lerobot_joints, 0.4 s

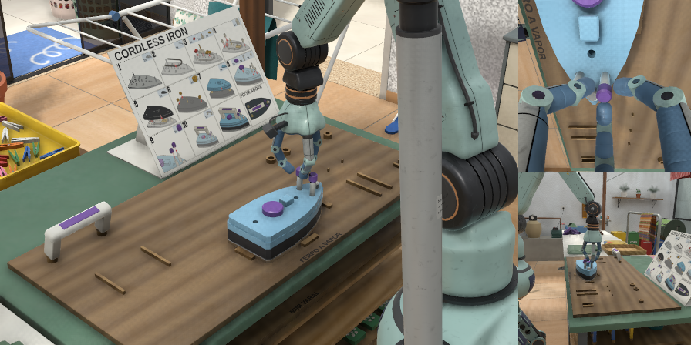R joints 14 14 121 3 39 15, 373 -96 121, -2 1 -100, 85 -52 -2, 23, tips 0 -20 147, 16 10 146, -17 10 147. Torso joints 281. Base. Camera -476 990 912, 57 -65 -50, -75 -66 0
{"j1.pos": 14.2, "j2.pos": 14.0, "j3.pos": 120.8, "j4.pos": 3.2, "j5.pos": 39.2, "j6.pos": 14.8, "grip.pos": 16, "thumb_x.pos": 0.0, "thumb_y.pos": -19.8, "thumb_z.pos": 146.6, "index_x.pos": 16.4, "index_y.pos": 9.7, "index_z.pos": 146.4, "middle_x.pos": -17.3, "middle_y.pos": 9.5, "middle_z.pos": 146.7, "t1.pos": 280.8, "forward.pos": 0.0, "left.pos": 0.0, "turn_left.pos": 0.0}

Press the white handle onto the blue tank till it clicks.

{"j1.pos": 9.6, "j2.pos": 10.5, "j3.pos": 118.9, "j4.pos": 2.1, "j5.pos": 42.3, "j6.pos": 8.5, "grip.pos": 35, "thumb_x.pos": 0.0, "thumb_y.pos": -32.7, "thumb_z.pos": 146.7, "index_x.pos": 28.1, "index_y.pos": 16.5, "index_z.pos": 146.2, "middle_x.pos": -29.0, "middle_y.pos": 16.3, "middle_z.pos": 146.5, "t1.pos": 280.8, "forward.pos": 0.0, "left.pos": 0.0, "turn_left.pos": 0.0}
